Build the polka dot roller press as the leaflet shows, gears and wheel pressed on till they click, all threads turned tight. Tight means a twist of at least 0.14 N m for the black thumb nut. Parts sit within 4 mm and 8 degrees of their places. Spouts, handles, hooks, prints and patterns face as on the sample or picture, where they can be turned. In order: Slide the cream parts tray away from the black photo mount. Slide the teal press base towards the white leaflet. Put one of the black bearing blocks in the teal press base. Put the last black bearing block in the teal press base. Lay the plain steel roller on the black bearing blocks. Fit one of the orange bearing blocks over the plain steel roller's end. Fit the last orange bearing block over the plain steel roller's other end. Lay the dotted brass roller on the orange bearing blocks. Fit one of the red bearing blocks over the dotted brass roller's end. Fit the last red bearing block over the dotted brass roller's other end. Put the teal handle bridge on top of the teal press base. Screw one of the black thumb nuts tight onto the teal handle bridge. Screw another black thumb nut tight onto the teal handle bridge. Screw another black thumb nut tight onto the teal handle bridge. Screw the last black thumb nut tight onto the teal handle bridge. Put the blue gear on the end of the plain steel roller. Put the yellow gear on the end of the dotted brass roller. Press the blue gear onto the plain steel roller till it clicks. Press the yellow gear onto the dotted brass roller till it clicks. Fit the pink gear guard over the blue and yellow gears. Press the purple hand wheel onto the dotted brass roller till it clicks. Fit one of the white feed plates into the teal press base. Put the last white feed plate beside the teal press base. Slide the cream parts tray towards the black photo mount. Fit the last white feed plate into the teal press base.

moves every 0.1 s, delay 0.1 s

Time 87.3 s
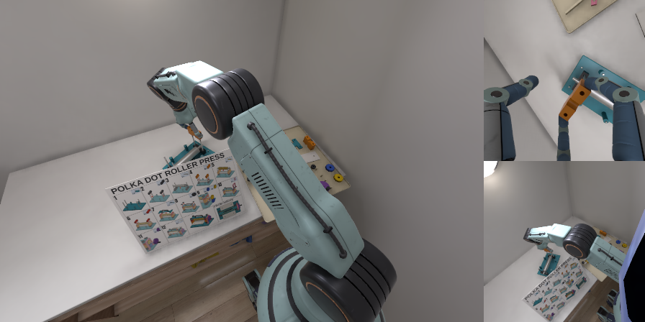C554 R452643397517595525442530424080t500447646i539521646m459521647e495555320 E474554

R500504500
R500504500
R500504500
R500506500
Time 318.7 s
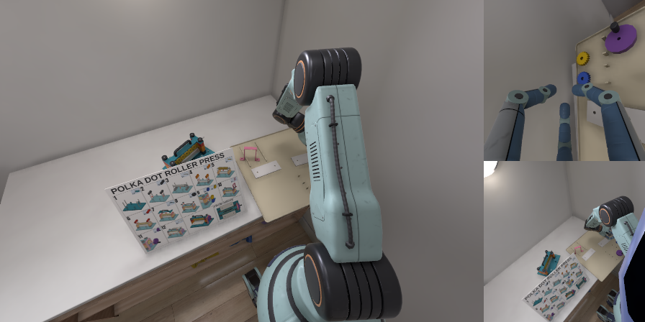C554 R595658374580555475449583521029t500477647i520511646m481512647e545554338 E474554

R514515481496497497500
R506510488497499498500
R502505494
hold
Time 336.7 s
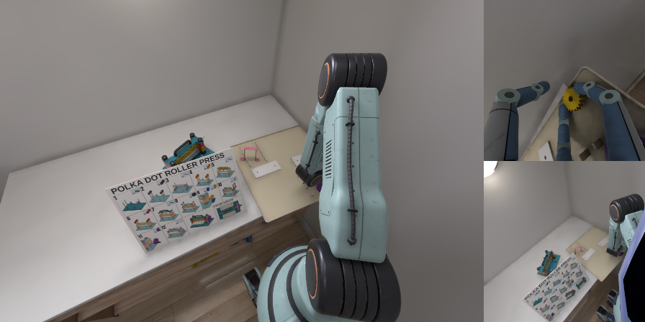C554 R609676357577556531448583480043t500465647i524513648m476513648e556554338 E474554

R500499500
R499497500499500501500
R497493501498500502500
R490485504496498505500
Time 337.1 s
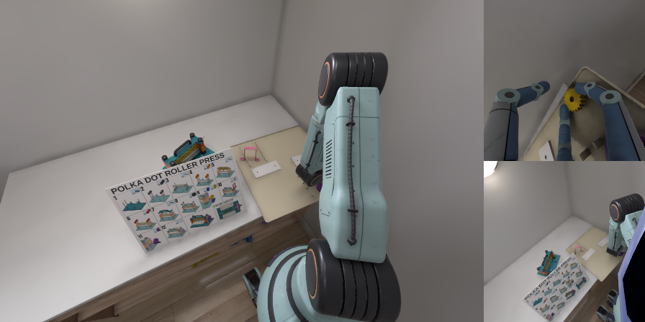C554 R609674357576557530447582478044t500465647i524514648m477514648e556552337 E474554

R482479508493497508500
R471477513490496512500
R461477518489495515500
R455480520489495516500
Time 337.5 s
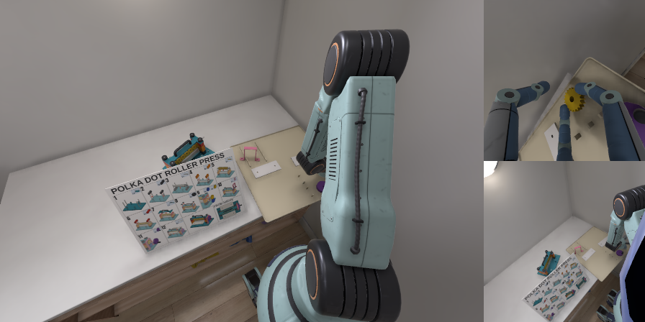C554 R599666361566570527438571467044t500465647i524514648m477514648e550535325 E474554

R453485521489495515500
R453489521490495514500
R454492520492495513500
R453493521493495513500
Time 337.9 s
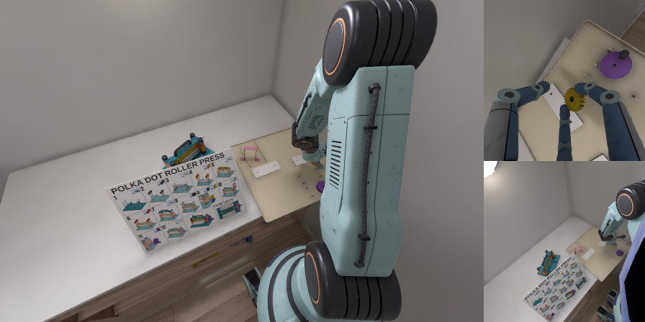C554 R578660370548586519428551452044t500465647i524514648m477514648e544529318 E474554

R453494521492495514500
R450494521492494515500
R447495522492494515500
R444496523492493515500
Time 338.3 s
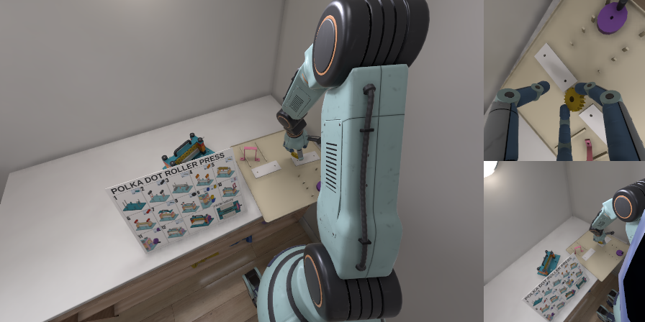C554 R556657379528595513425530442044t500465647i524514648m477514648e539529318 E474554

R442497524493493516500
R441497524493493517500
R440498524493493517500
R440500524493493517500
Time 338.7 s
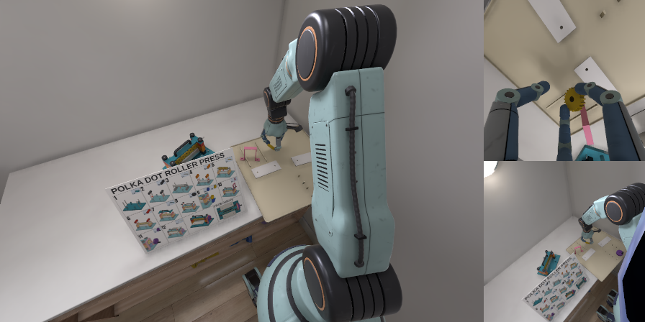C554 R530656389505600504427507432044t500465647i524514648m477514648e535535324 E474554

R440501524494493517500
R440502523494493518500
R441503522494493518500
R441504521495493519500
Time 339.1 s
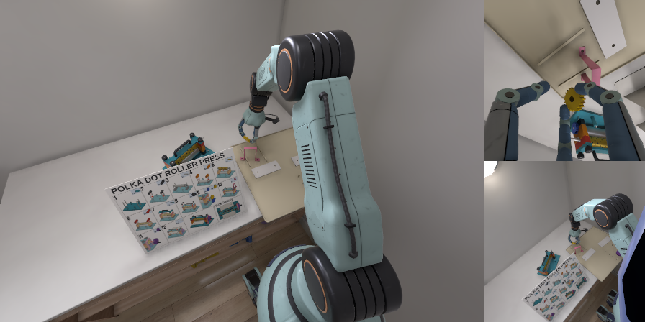C554 R503656399481598494436483425044t500465647i524514648m477514648e530548333 E474554

R440506520496493520500
R439510519496493521500
R443513516496493521500
R451516511497493520500
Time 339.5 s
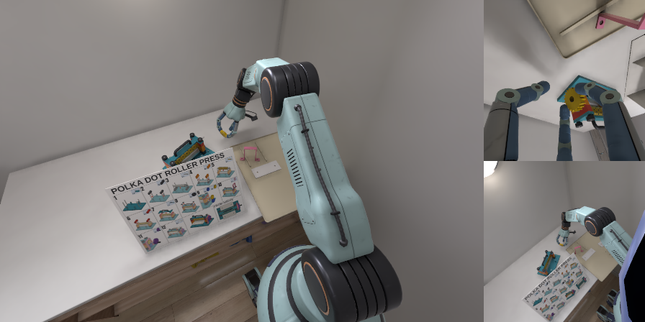C554 R474659408453586483455460420044t500465647i524514648m477514648e524569342 E474554

R461517506497495518500
R474514501498497513500
R486511499499498508500
R494506499
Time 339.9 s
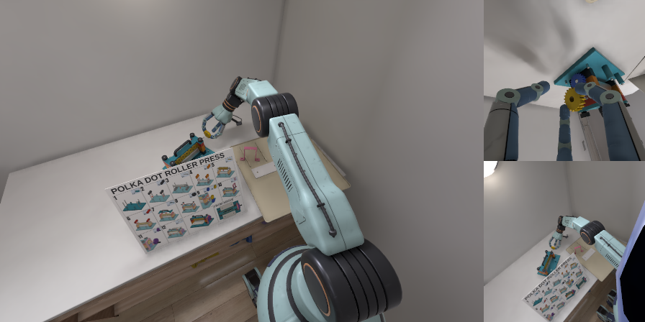C554 R461664409438576478469451419044t500465647i524514648m477514648e522585345 E474554

R499503500500500502500
R500501499
hold
hold
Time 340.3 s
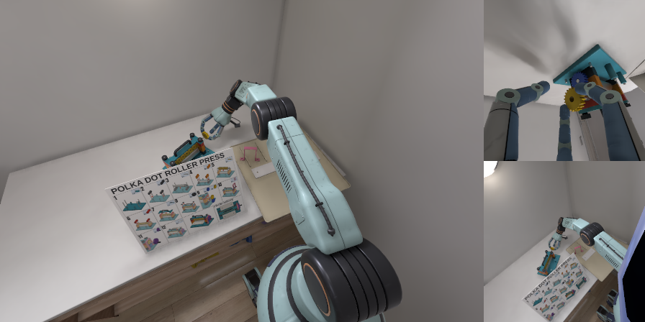C554 R460664409437574478470450419044t500465647i524514648m477514648e522585345 E474554

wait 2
R500501500499501499500
R499503499498501498500
R498502498
R497501496
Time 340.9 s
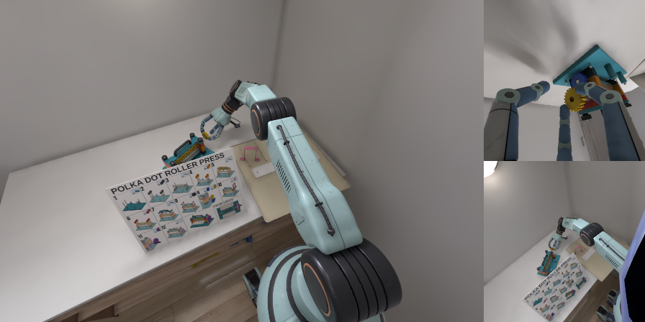C554 R460665409438575477468449420044t500465647i524514648m477514648e522586345 E474554

R496500494
R495500492500500499500
R494499493
R495499494
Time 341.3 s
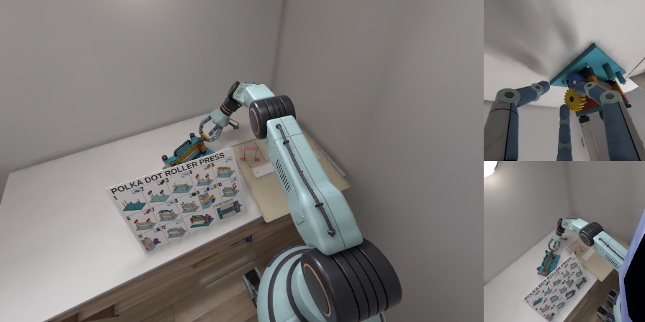C554 R458665406439576477467450420044t500465647i524514648m477514648e520582344 E474554

R497500496
hold
R500500499
hold
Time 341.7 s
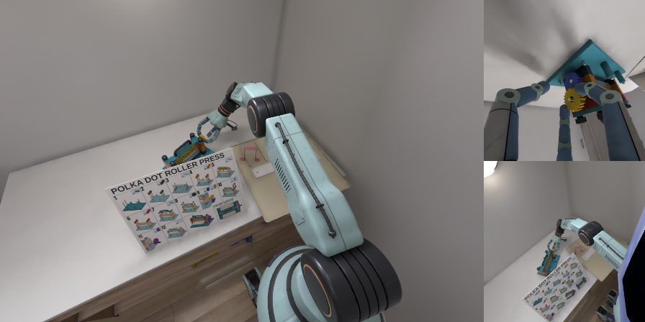C554 R457665405439576477467450420044t500465647i524514648m476514648e520581344 E474554

R500500499
R500501499
R499501499
R499500499
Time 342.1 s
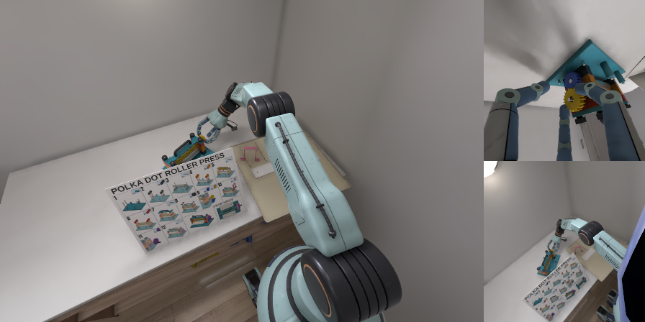C554 R457665404439576477467450420044t500465647i523514648m476514648e520581344 E474554

hold
hold
hold
hold
hold
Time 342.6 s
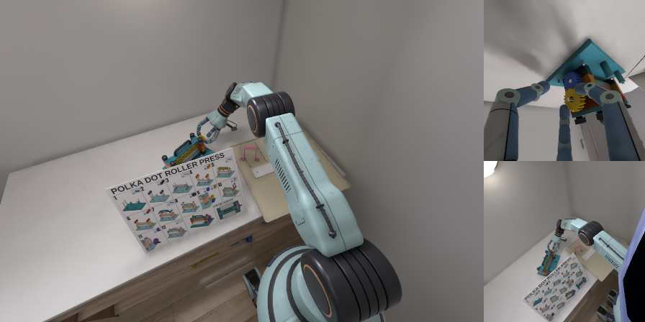C554 R457665404439576477467450420044t500465647i523514648m476514648e520581344 E474554

R499500499
R498500497500500501500
R497500495
R496500494499499501500
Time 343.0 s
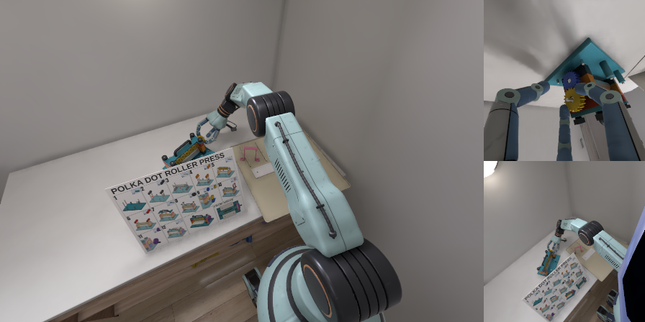C554 R456665403438575477468449420044t500465647i523514648m476514648e519579343 E474554

R496500495
R497500496
hold
hold
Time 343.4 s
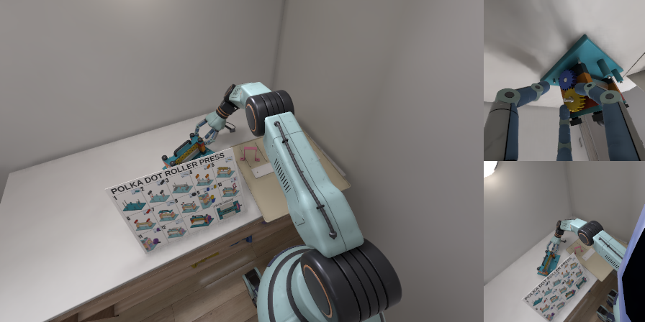C554 R455665401438575476469448420043t500465647i523514648m476514648e519579343 E474554

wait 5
R500500500i494500498m507500498
R499500501i499500500m500500501
Rt500498500i502501500m498501500
R500501501t500495500i503502500m496502500
R502500503t500494500i509506499m491506499
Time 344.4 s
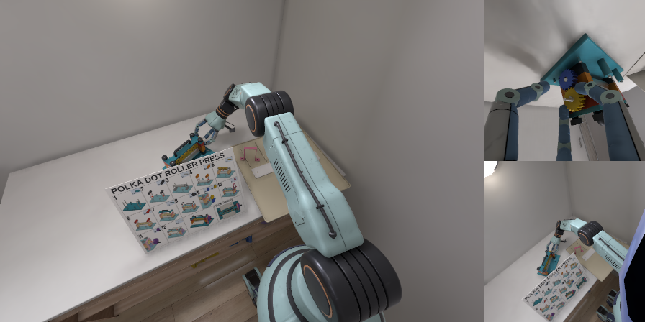C554 R455665402438575476469448420047t500464647i525514648m474514648e519580343 E474554

R504498505t500499500m493505499
R506493508497504500500t500503500i505503499m496502499
R508488509493510499500i501500499m500500499
R510482507487518499500
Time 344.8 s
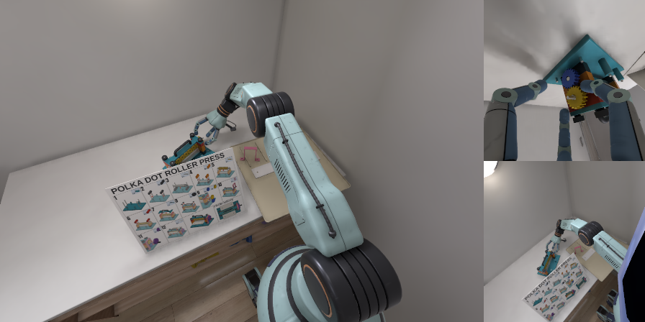C554 R457663404437574476465446423059t500463647i533519647m468519647e521580344 E474554

R510479504481526498500i499499500
R509482498476531498500
R508485494472535499500
R508490492469536499500
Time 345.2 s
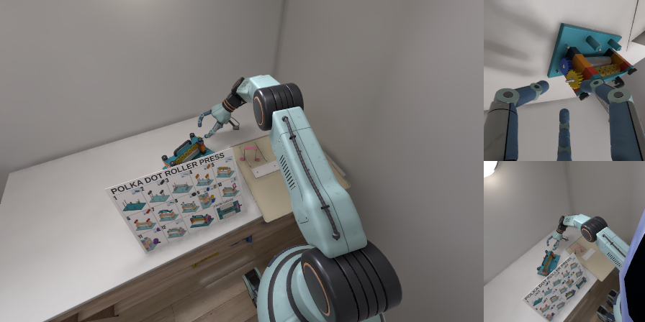C554 R461654405429568483437427472057t500464647i532518647m468518647e525569342 E474554

R507495490468535500500
R506499489467534501500
R506502489467532502500
R505505489465531503500
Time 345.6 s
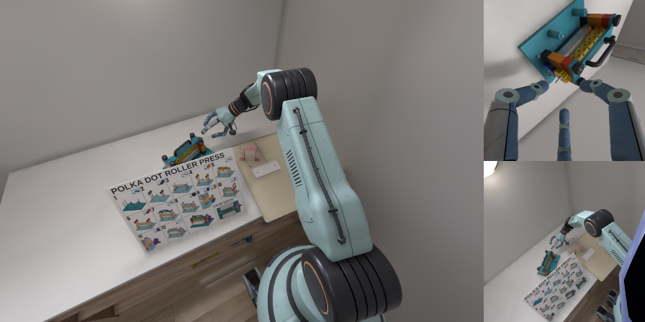C554 R463653401422561489439428534057t500464647i532518647m469518647e528562340 E474554

R505507489465530504500
R505510489463530505500
R504512489462529506500
R502516490463526507500
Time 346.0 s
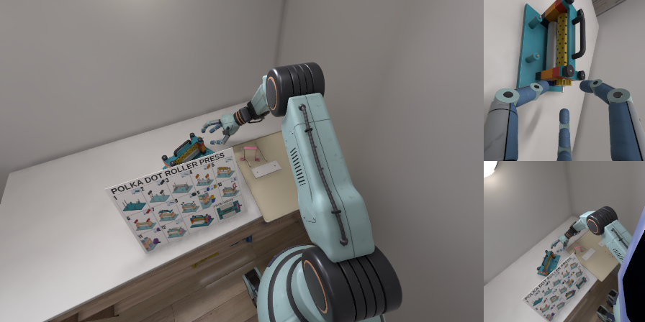C554 R465656396414552497473461588057t500464647i532518647m469518647e530561340 E474554

R500519493463524507500
R499520496467521506500
R498519497474516505500
R497514499483510504500
